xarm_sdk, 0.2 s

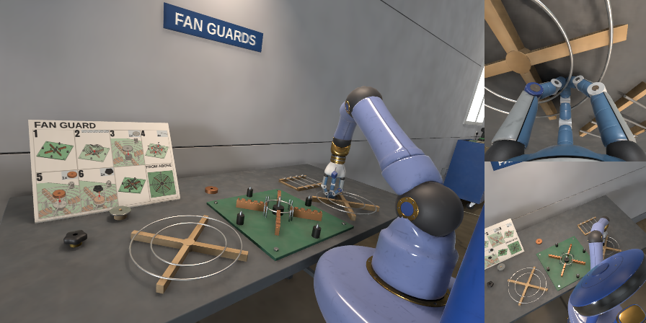R 488 -344 19, -1 1 -100, 100 0 -1, 0, tips 0 -7 147, 7 4 147, -6 4 147. Base. Camera -86 601 395, 77 -59 -25, -58 -81 10
arm.set_servo_cartesian([487.8, -343.5, 19.3, -179.6, -0.4, 90.1])
arm.set_gripper_position(0)
arm.move_thumb(0.0, -6.6, 146.9)
arm.move_index(6.8, 3.9, 146.8)
arm.move_middle(-6.2, 3.8, 147.1)
base.move(0.0, 0.0, 0.0)

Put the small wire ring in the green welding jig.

arm.set_servo_cartesian([487.2, -344.2, 21.0, -179.6, -0.4, 90.1])
arm.set_gripper_position(3)
arm.move_thumb(0.0, 4.4, 141.9)
arm.move_index(-6.2, -3.1, 139.8)
arm.move_middle(6.8, -4.2, 139.1)
base.move(0.0, 0.1, 0.0)
